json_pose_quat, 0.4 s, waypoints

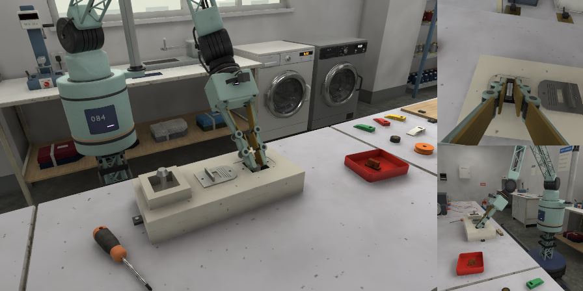R 878 329 77, 64 0 -77, -1 -100 0, 18. Camera 1455 -29 461, -82 36 -45, 43 90 -5
{"arm": {"position": [0.878, 0.329, 0.077], "rotation": [0.001, -0.940, 0.003, -0.341], "gripper": 0.018}}

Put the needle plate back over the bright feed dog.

{"arm": {"position": [0.879, 0.326, 0.098], "rotation": [0.005, -0.938, 0.000, -0.347]}}
